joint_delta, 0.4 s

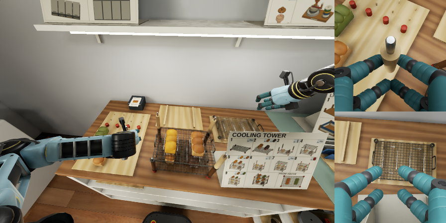R joints 126 74 -118 101 -92 65 -67, 562 -383 1189, 53 4 -85, 8 -100 1, 20, tips 18 -18 131, 19 18 131, -19 18 131, -19 -18 131. L joints 55 57 -76 141 -153 106 13, 417 220 1047, 57 30 -76, 48 -88 1, 14, tips 19 15 130, 19 -15 130, -19 -5 127, -19 6 127. Torso joints 809. Base. Head 6 44. Camera 135 8 1514, 72 8 -69, 10 -99 0

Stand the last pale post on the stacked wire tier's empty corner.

R500501500501499499500501t500500500i500500500m500500500r500500500 L777298251505694596824487t500486494i500522490m500510495r500490495 T501 B500500500 E500500
